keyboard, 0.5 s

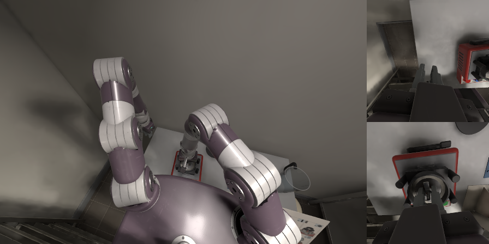R 26 794 286, 0 100 0, 99 0 -12, 19. L -208 714 429, 0 100 0, 87 0 -50, 17. Base. Camera 965, 0 81 59, 100 0 0

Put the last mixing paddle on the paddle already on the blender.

R> d1 r8 s1 z15
